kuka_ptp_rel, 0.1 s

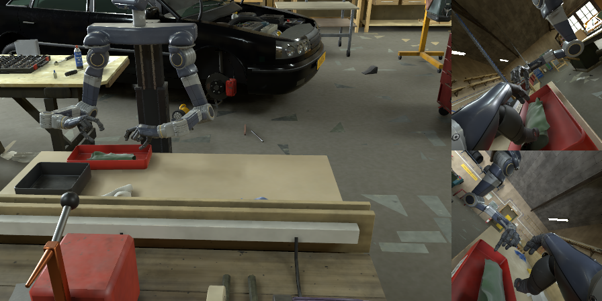R joints 77 21 -60 88 105 -96 -90, 403 -155 965, 22 72 -65, 0 67 74, 60, tips 15 9 124, 24 84 125, 6 84 125, -10 40 66, -21 39 59. L joints 64 20 -76 90 96 -78 -82, 382 11 914, 0 -65 -76, -3 76 -65, 60, tips 15 -9 124, 24 -84 125, 7 -85 125, -10 -41 66, -21 -39 60. Torso joints 619. Base. Camera 2220 527 1744, -90 -5 -43, -5 100 -1

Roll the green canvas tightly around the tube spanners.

R: GRIP(60.6)
L: PTP_REL {A1 -3.04, A2 2.57, A3 1.67, A4 -1.00, A5 1.76, A6 0.44, A7 0.59}
L: GRIP(60.3)
